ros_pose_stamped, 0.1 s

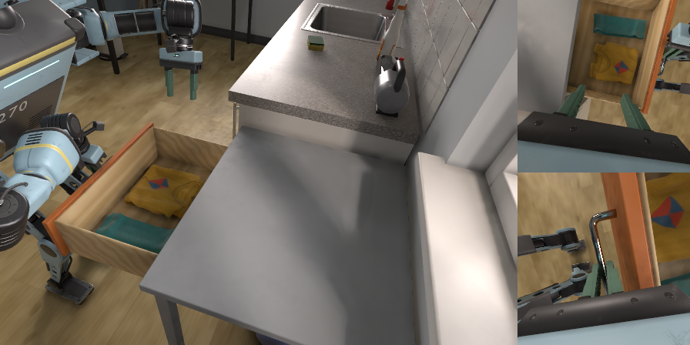R 276 5 724, 4 27 -96, 100 0 4, 12. L 493 180 961, 9 -31 -95, -99 1 -10, 64. Base. Camera 931 -570 1437, -17 72 -67, 95 30 8
right_pose: {position: {x: 0.2755, y: 0.0052, z: 0.7238}, orientation: {x: -0.698, y: -0.702, z: -0.111, w: 0.084}}
right_gripper: {position: 0.0119}
left_pose: {position: {x: 0.4934, y: 0.1799, z: 0.9606}, orientation: {x: 0.689, y: -0.707, z: 0.145, w: 0.075}}
left_gripper: {position: 0.0640}
base: {forward: 0.0000, left: 0.0000, turn_left: 0.000}

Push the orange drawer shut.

right_pose: {position: {x: 0.2779, y: 0.0062, z: 0.7238}, orientation: {x: -0.702, y: -0.698, z: -0.113, w: 0.082}}
right_gripper: {position: 0.0080}
left_pose: {position: {x: 0.4929, y: 0.1801, z: 0.9608}, orientation: {x: 0.688, y: -0.707, z: 0.145, w: 0.075}}
